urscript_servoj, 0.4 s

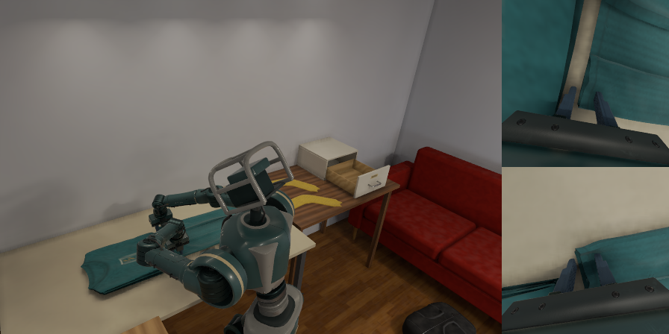R joints 79 12 -103 30 -95 68 53, 662 -233 797, 16 -16 -97, -50 -86 6, 35. L joints 81 -6 -108 66 -99 59 48, 483 -126 797, 17 -18 -97, -49 -87 7, 34. Torso joints 374. Base. Camera -357 874 1944, 38 -80 -46, -89 -45 5
servoj([1.3734, 0.2022, -1.7905, 0.5231, -1.6649, 1.1836, 0.9207]) # right
rq_move(175) # right
servoj([1.4179, -0.1044, -1.8818, 1.1581, -1.7241, 1.0280, 0.8349]) # left
rq_move(177) # left
set_torso([0.374])
set_base([0.000, 0.000, 0.0000])

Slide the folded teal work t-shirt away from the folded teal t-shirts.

servoj([1.3672, 0.1999, -1.7914, 0.5118, -1.6651, 1.1790, 0.9187]) # right
rq_move(200) # right
servoj([1.4127, -0.1088, -1.8838, 1.1522, -1.7271, 1.0237, 0.8354]) # left
rq_move(199) # left
set_base([0.000, 0.000, -0.0002])
